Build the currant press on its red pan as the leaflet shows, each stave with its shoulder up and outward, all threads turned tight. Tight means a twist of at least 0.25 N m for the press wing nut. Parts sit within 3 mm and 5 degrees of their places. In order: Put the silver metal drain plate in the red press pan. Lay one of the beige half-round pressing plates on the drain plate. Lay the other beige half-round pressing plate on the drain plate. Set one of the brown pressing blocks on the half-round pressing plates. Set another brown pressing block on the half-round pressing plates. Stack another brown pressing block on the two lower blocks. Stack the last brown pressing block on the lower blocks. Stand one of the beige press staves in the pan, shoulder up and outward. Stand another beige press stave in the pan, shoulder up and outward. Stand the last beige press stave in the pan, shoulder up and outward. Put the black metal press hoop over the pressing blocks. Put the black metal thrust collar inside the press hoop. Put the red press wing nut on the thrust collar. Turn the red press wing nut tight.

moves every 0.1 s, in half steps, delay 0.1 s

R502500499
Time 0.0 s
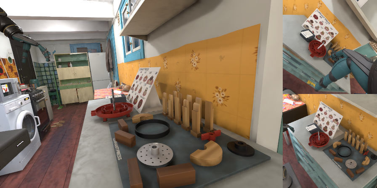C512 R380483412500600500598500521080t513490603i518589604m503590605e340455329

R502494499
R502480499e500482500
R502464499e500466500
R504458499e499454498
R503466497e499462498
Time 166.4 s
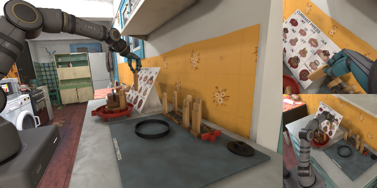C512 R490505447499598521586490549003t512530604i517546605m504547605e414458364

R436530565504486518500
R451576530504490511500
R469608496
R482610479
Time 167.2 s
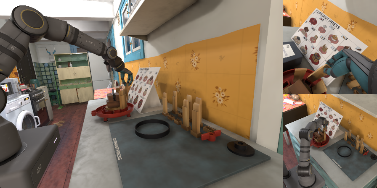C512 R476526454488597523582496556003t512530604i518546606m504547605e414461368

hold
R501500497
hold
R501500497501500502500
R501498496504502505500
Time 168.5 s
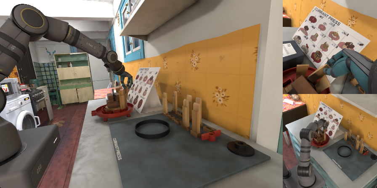C512 R476529453484595527584498555003t512530604i518546606m504547605e415460366

R492496507484498486500
R483494511484498478500
R474494511483498472500t503510497
R470496511485498469500
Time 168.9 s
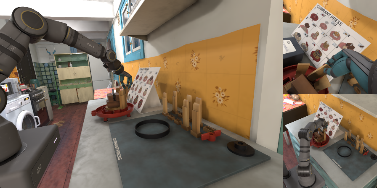C512 R475529454490598519583497556003t512530604i518546606m504547605e412461369

R469498513485498471500
R475500513487498477500
R482502509489500483500
R491502503494500489500
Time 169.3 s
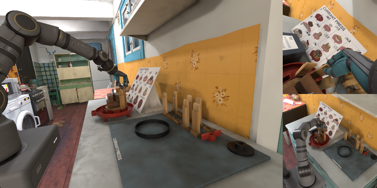C512 R470529456506599511581489557003t513530604i518546606m504547605e403462373

R496502501
R500502500
hold
R501500497
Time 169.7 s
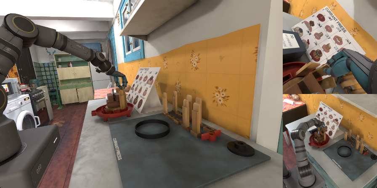C512 R469529456511599508581486558003t513530604i518546606m504547605e400463374

hold
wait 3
R501506497
R501514497
R500520500
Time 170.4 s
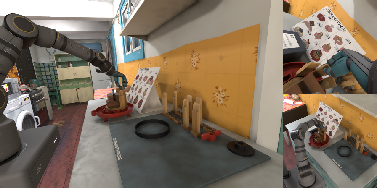C512 R469530456511599508581486558003t513530604i518546606m504547605e400463374

R500518500
R500512500
hold
hold
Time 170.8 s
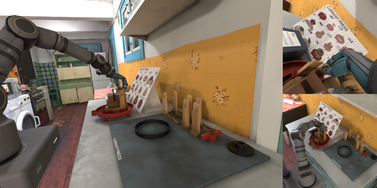C512 R469533456511599508581486558003t513530604i518546606m504547605e400464375

hold
Rt501508498i500495498m500498500
Rt500503499i500498499m500499499
Rt500499500i500501500m500501500
Rt500499500i500501500
Rt500498500i500502500m500502500
Rt500498500i500503500m500503500
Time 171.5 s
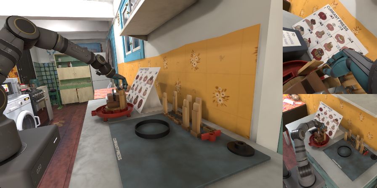C512 R469533456511599508581486558007t513528605i518548606m504548605e400464375

Rt500494500i500507500m500506500
Rt500496500
Rt500498500i499505500
hold
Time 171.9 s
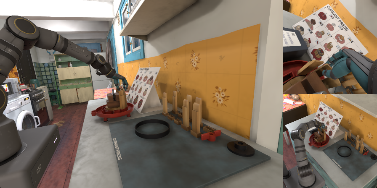C512 R469533456511599508581486558017t513524605i518554606m504553605e400464375

Rm500501500
R502486499
R504474499502500499500i500499500
R504462499
R503464497
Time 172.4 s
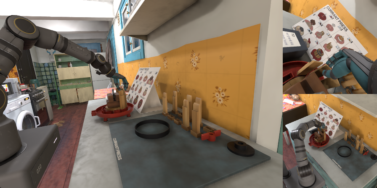C512 R469531457511599508581486558018t513524605i517555606m504555605e400464375

R501474497
hold
hold
hold
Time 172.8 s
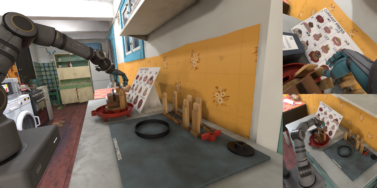C512 R469527456511599509581486558017t513524605i517554606m504555605e400462373

R501498491499508504500t500498500i500502500m500502500
R502496482501518508500t500492500i500508500m500508500e487502505
R505496466501532515500t500491500i500509500m500509500
R505494454502544518500
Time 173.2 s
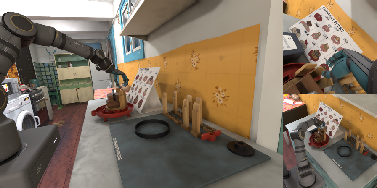C512 R469526455509599509584488553026t513520605i517559606m504559605e400462373

R507494442504554522500m500503500
R507492436506560523500
R505494432509562524500
R505494432513562523500
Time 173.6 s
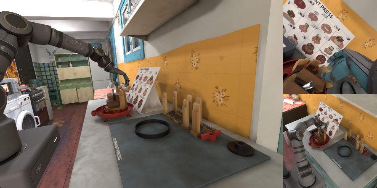C512 R470526446499599510597498524035t512515605i518563606m504564605e397462373

R505500432514562522500
R504512435514560521500
R503536450510546516500
R503558467508528510500
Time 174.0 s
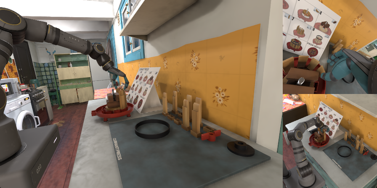C512 R470526435492598520599510489035t512515605i518563606m504564605e395460370

R503566484504512505500
R502558493
R500538500500502500500
R499522504
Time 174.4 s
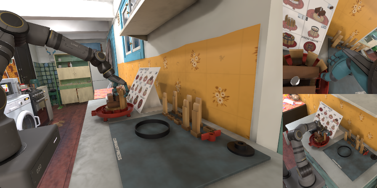C512 R470536432491597523597514481035t512515605i518563606m504564605e395461372

R496508508
R496502508
R496498506
R499498503
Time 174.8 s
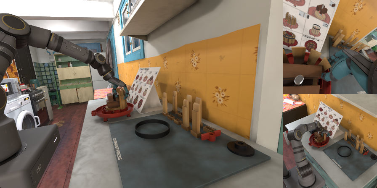C512 R469538434491597523597514480035t512515605i518563606m504564605e394462374

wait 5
R504500499
hold
hold
R501498497
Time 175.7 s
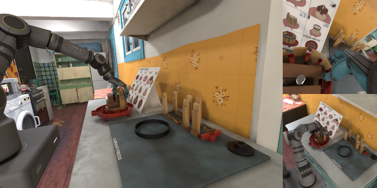C512 R469538434491597523597514481035t513515605i518563606m504564605e394463374

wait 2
R505494490
R507486485
R509466484
R505450490
